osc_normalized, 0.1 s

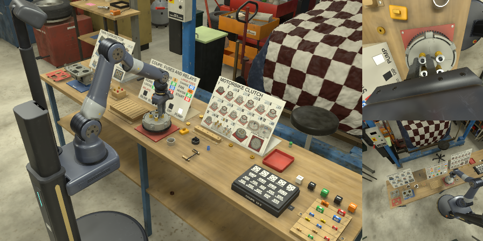R 507 -28 112, 0 1 -100, -98 -18 0, 19. Base. Camera -565 -1216 1099, 60 58 -55, 70 -72 0

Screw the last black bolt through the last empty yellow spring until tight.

[0.000, 0.000, 0.000, 0.004, 0.002, -0.147, 1.00, 0.000, 0.000, 0.000]
